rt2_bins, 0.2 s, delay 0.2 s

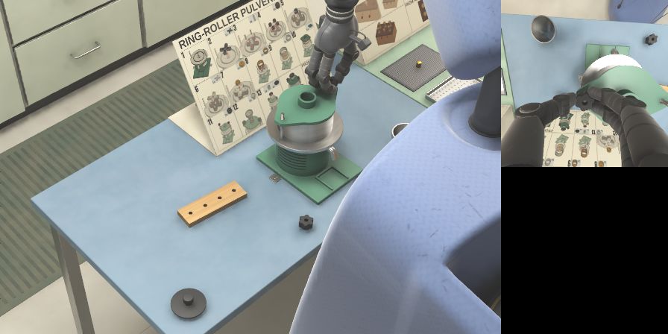R 726 -400 209, 0 0 -100, -14 99 0, 19, tips 0 -23 176, 15 14 177, -15 23 178. Base. Camera -312 582 1360, 57 -41 -71, -58 -82 1

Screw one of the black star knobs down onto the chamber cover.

0 128 128 128 128 128 53 248 128 128 128 128 128 128 128 128 128 128 128 128
